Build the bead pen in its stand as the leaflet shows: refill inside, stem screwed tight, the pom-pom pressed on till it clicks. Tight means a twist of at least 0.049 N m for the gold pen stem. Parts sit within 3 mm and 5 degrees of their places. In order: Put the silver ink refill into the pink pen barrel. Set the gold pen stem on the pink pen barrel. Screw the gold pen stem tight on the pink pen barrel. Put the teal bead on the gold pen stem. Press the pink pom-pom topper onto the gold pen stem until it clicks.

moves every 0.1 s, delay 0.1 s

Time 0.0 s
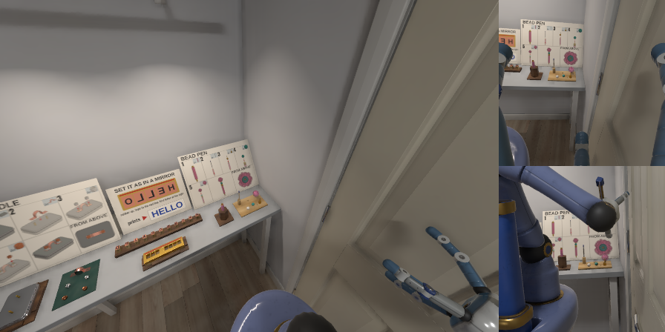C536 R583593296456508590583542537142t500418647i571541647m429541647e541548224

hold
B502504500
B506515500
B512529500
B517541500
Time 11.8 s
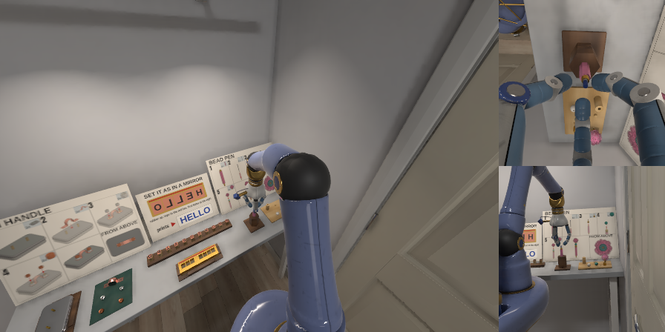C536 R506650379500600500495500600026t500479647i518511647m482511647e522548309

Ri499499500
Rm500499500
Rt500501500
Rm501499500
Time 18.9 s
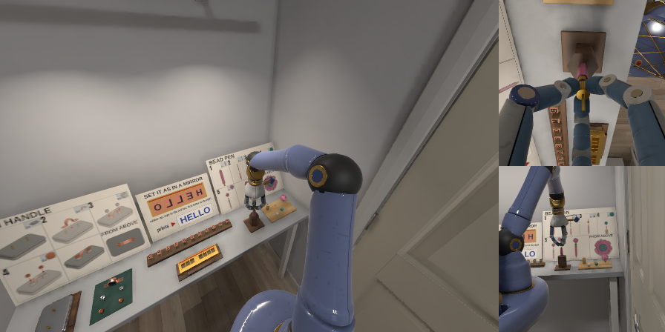C536 R505651381500600500504500400009t500489646i511507646m488506646e541553316

R501506500
R501505500
R500504500
R500504500
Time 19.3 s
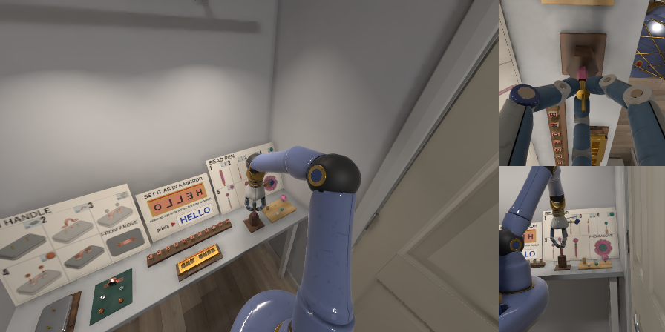C536 R505653381500600500504500400009t500489645i511507646m488506646e541554317

R500503500
R500499500m512495494
hold
hold
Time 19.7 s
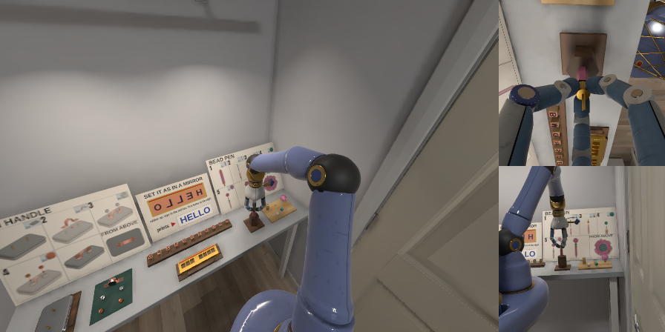C536 R505653381500600500504500400009t500489645i512507646m489507646e541554317

hold
hold
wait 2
R499500500
hold
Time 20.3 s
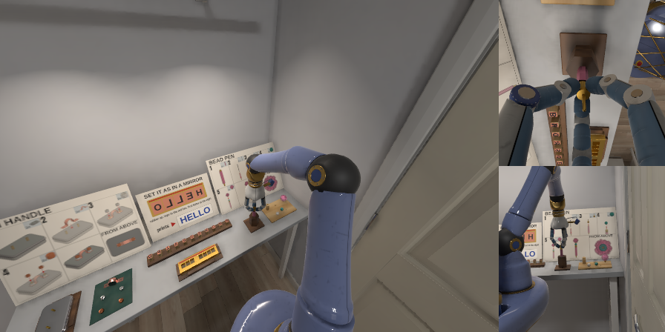C536 R505653381500600500504500400009t500489645i512507646m489507646e541554317

R499501499
R500502499
R500503500
R500503500
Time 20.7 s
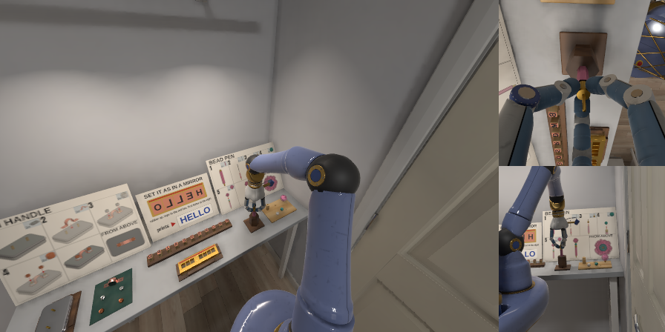C536 R505654381500600500504500400009t500489645i512507646m488507646e541554317

hold
R500500500
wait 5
R500500500500503500500
R500500500499522501500
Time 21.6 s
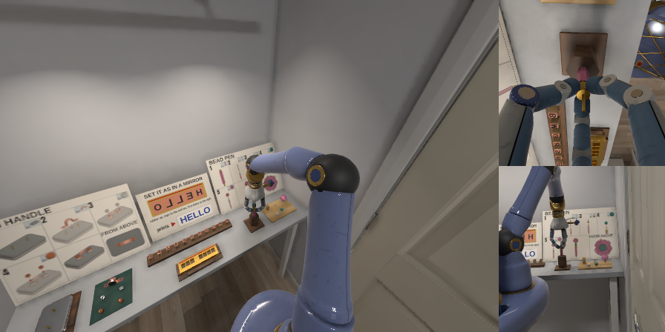C536 R505654381500600500504500400009t500489645i511507646m488507646e541554317

R500500500499542501500
R501500500500552501500
R501500499500554501500
R500500499500554501500i486495493m513494493
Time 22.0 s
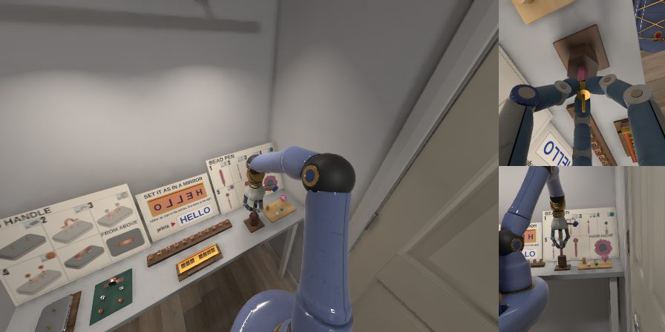C536 R505654381500600500454500411009t500489645i512506646m489507646e538553316

R500500499499554500500
R500500499499554500500
R500500499500553500500
R500500499500553501500
